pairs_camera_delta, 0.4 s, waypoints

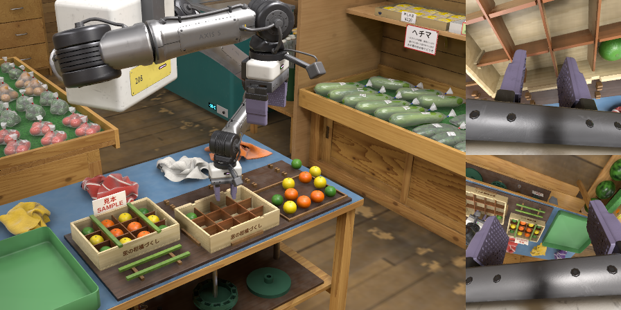R 66 -90 1129, 0 90 43, -40 40 -82, 94. L -24 122 1834, 0 90 44, -98 9 -18, 39. Base. Camera 1019, 0 -90 -44

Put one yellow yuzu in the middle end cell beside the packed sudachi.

R: position x=+0 y=+0 z=+0 | L: position x=+103 y=-6 z=+23 rotation rx=+0.1 ry=+34.2 rz=+16.6 grip=+10 | base forward=+0 left=+0 turn_left=+0.0
